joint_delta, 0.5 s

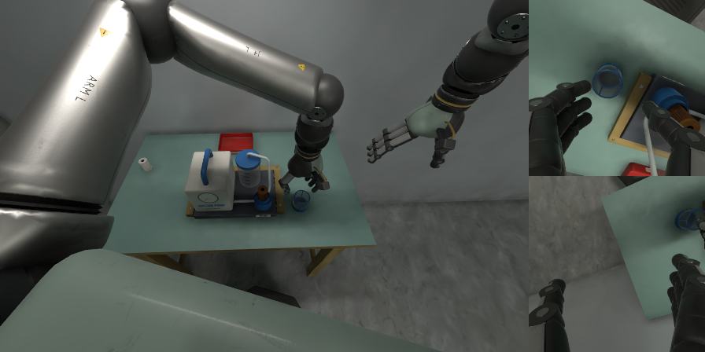R joints 134 35 -127 102 -74 32 60, 534 -238 259, 0 0 -100, 0 100 0, 126, tips 0 -75 145, 23 74 147, 0 74 147, -23 74 147. L joints 113 9 -114 103 -65 17 127, 476 -4 123, 0 -1 -100, -55 83 -1, 63, tips 0 41 145, 23 -39 147, 0 -40 147, -23 -39 146. Torso joints 678. Base. Camera 127 17 617, 58 15 -80, 25 -97 0

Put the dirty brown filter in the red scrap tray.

R499499500499500500499500i500500500m500500500r500500500 L570647515636462526488499t500500500i500500500m500499500r500500500 B500500500
